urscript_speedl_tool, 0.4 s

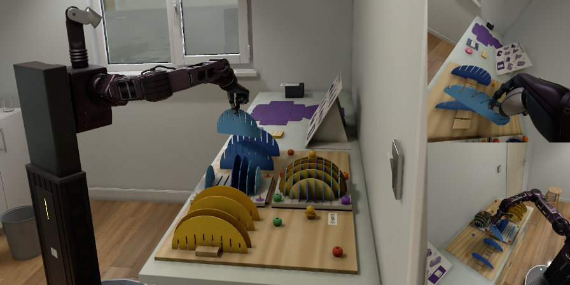R 61 428 1745, 5 100 3, 63 -6 77, 0, tips 18 33 104, 19 44 104, 5 33 54, -8 32 49, -18 32 46. Base. Camera 683, -2 30 95, 100 6 0

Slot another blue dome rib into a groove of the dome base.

speedl(in_tool([-0.036, -0.171, 0.009, 0.03, -0.10, 1.05]), a=5)
rq_move(255)
set_thumb([0.000, 0.000, 0.000])
set_index([0.000, 0.000, 0.000])
set_middle([0.000, 0.000, 0.000])
set_ring([0.000, 0.000, 0.000])
set_little([0.000, 0.000, 0.000])
set_base([0.000, 0.000, 0.000])
